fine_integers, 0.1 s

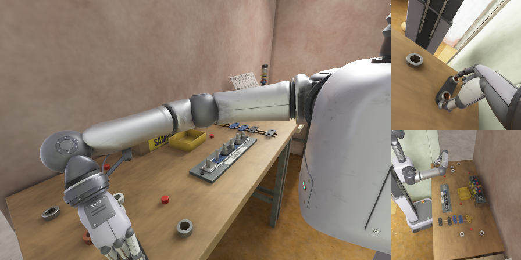R 378 129 38, -7 -14 -99, -89 45 0, 45, tips 13 0 105, 12 78 106, 5 37 55, -8 34 49. Base. Camera 175 265 340, 40 -83 -38, -91 -41 -6
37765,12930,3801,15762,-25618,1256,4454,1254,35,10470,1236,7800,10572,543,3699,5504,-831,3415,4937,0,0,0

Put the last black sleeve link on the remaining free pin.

37400,9356,7606,13843,-26643,1097,2959,1300,946,10524,1337,6919,10630,542,3700,5372,-831,3464,4780,-8,-6,0
